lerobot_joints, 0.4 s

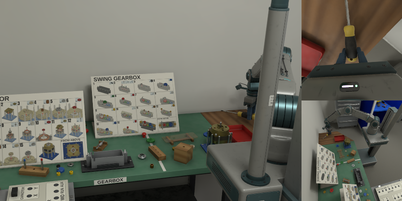R joints 27 70 14 58 -19 54 -50, 689 -233 42, 0 -3 -100, 63 -77 2, 33. Torso joints 598. Base. Camera -1018 715 846, 91 -21 -36, -22 -97 2
{"j1.pos": 26.6, "j2.pos": 69.9, "j3.pos": 14.4, "j4.pos": 58.2, "j5.pos": -18.9, "j6.pos": 53.6, "j7.pos": -49.6, "grip.pos": 30, "t1.pos": 597.6, "forward.pos": 0.0, "left.pos": 0.0, "turn_left.pos": 0.0}

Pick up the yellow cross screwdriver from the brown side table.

{"j1.pos": 17.9, "j2.pos": 57.9, "j3.pos": 5.3, "j4.pos": 71.1, "j5.pos": -29.9, "j6.pos": 61.3, "j7.pos": -48.4, "grip.pos": 25, "t1.pos": 597.6, "forward.pos": 0.0, "left.pos": 0.0, "turn_left.pos": 0.0}
